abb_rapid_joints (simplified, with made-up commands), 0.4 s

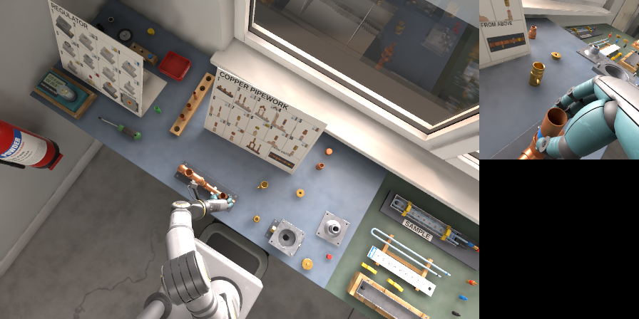R joints -50 29 5 129 116 -52 10, 352 178 98, 39 14 -91, 32 -95 0, 28, tips 13 19 105, 18 60 106, 3 59 106. Torso joints 574. Base. Camera 315 102 1176, 17 9 -98, 53 -85 2
MoveAbsJ [-50.0,28.5,5.2,129.4,115.5,-51.9,9.6], v10, fine, tool0;
g_MoveTo 28.5;
Set_thumb [12.6,18.7,104.9];
Set_index [18.4,60.3,106.0];
Set_middle [3.2,59.2,105.7];
Set_torso [574.0];
Set_base [0.0,0.0,0.0];

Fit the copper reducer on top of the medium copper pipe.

MoveAbsJ [-49.8,26.7,5.5,130.2,116.4,-52.4,8.4], v20, fine, tool0;
g_MoveTo 34.9;
Set_thumb [12.5,14.8,103.8];
Set_index [17.4,63.7,105.0];
Set_middle [3.2,64.0,104.7];
